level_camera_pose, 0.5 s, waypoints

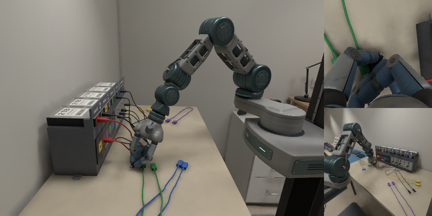R -80 417 616, -40 86 -31, -61 1 79, 8, tips 0 -11 156, -23 0 95, 0 16 156, 16 0 125. Base. Camera 434, 1 33 95, 100 -3 0
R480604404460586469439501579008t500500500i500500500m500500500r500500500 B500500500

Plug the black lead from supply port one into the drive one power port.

R480602404462586467435500576000t500506497i499500503m500489494r504500496
